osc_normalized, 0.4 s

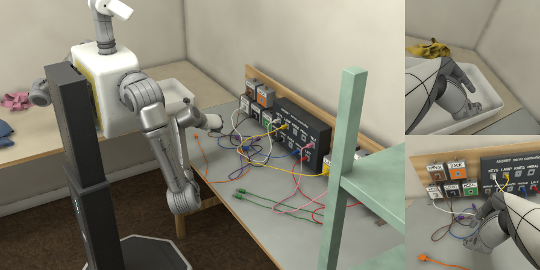R 442 -38 945, 23 60 -77, 93 -36 0, 12, tips 15 31 134, 17 71 135, 7 47 80, -11 43 71. L 380 422 981, 83 -22 -51, -26 -97 0, 13, tips 15 -30 134, 16 -71 135, 7 -47 80, -11 -43 71. Base. Camera -408 -1475 1916, 42 75 -52, 86 -51 -4

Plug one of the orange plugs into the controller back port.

[0.002, 0.001, -0.001, 0.000, 0.000, 0.000, 0.77, 0.000, 0.000, 0.000, 0.000, 0.000, 0.000, 0.000, 0.000, 0.000, 0.000, 0.000, 0.000, 0.002, 0.001, -0.001, 0.000, 0.000, 0.000, 0.75, 0.000, 0.000, 0.000, 0.000, 0.000, 0.000, 0.000, 0.000, 0.000, 0.000, 0.000, 0.000, -0.002, 0.443, 0.042]
